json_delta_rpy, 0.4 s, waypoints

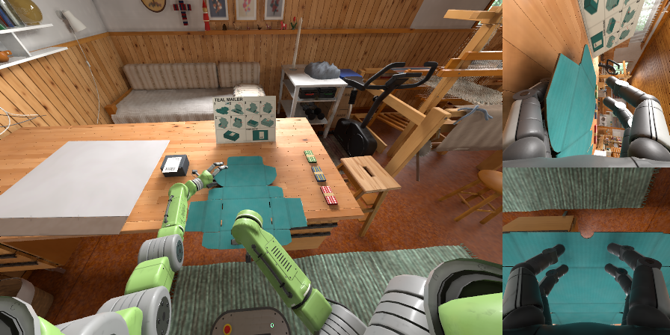R 402 -9 873, 28 0 -96, 0 100 0, 62, tips 19 -39 146, 18 39 146, -18 38 147, -18 -38 147. L 753 106 915, 70 -68 -21, 5 -25 97, 58, tips 18 37 147, 18 -37 147, -18 -37 147, -18 37 147. Base. Head -4 45. Camera 115 -6 1572, 70 -5 -71, -7 -100 0

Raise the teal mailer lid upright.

{"right": {"position": {"x": 70.5, "y": 0.7, "z": 21.5}, "rotation": {"roll": -0.2, "pitch": -12.6, "yaw": -0.4}, "grip": 0.49, "thumb": {"thumb_x": 0.0, "thumb_y": -0.4, "thumb_z": 0.0}, "index": {"index_x": 0.0, "index_y": -0.8, "index_z": 0.0}, "middle": {"middle_x": 0.0, "middle_y": 0.5, "middle_z": 0.0}, "ring": {"ring_x": 0.0, "ring_y": -0.5, "ring_z": 0.0}}, "left": {"position": {"x": -2.5, "y": 0.7, "z": 0.4}, "rotation": {"roll": 0.3, "pitch": -0.3, "yaw": -0.3}, "thumb": {"thumb_x": 0.0, "thumb_y": -0.4, "thumb_z": -0.8}, "index": {"index_x": 0.0, "index_y": 0.2, "index_z": 0.0}, "ring": {"ring_x": 0.0, "ring_y": 0.2, "ring_z": 0.0}}, "base": {"forward": 0.0, "left": -0.1, "turn_left": 0.0}}
